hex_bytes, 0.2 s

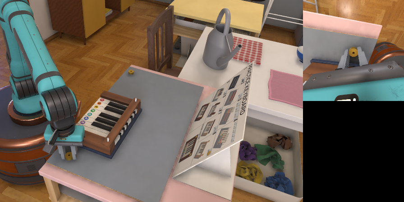R -219 706 539, 0 100 0, -100 0 -2, 25. Camera 731, 5 64 76, 100 -8 0

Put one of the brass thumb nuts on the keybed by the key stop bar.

8037FA79E800800800FFF
